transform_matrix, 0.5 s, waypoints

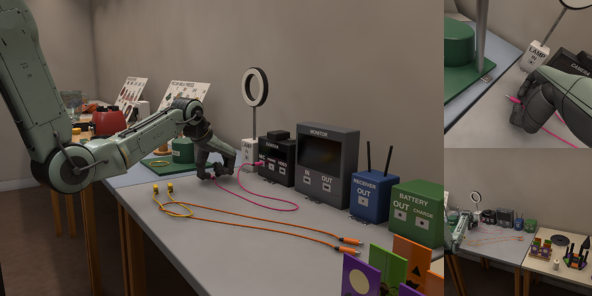R 357 500 3, -15 13 -98, 69 72 -1, 8, tips 22 37 128, 24 76 130, 8 52 89, -13 48 79. Base. Camera 581 -569 346, -17 96 -22, 98 18 -2
matrix: -0.707 0.692 -0.146 0.357 0.679 0.722 0.133 0.500 0.197 -0.005 -0.980 0.003; gripper: 0.008; thumb: 0.022 0.037 0.128; index: 0.024 0.076 0.130; middle: 0.008 0.052 0.089; ring: -0.013 0.048 0.079
base: 0.000 0.000 0.000

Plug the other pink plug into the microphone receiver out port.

matrix: -0.707 0.692 -0.145 0.357 0.679 0.722 0.134 0.500 0.197 -0.004 -0.980 -0.003; gripper: 0.002; thumb: 0.022 0.041 0.128; index: 0.024 0.071 0.130; middle: 0.008 0.052 0.090; ring: -0.013 0.049 0.079
